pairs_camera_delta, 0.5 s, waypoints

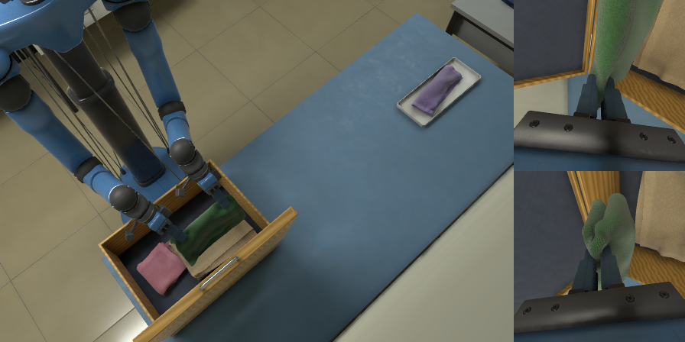R -236 204 1367, 68 56 47, -43 -22 88, 12. L -107 103 1405, 52 73 44, -42 -23 88, 12. Base. Camera 2425, -7 -43 -90

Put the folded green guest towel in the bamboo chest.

R: position x=+28 y=+79 z=+101 rotation rx=-2.0 ry=+1.4 rz=-0.3 grip=-5 | L: position x=+29 y=+80 z=+100 rotation rx=-2.0 ry=+1.0 rz=-0.6 grip=-5 | base forward=+0 left=+0 turn_left=+0.0
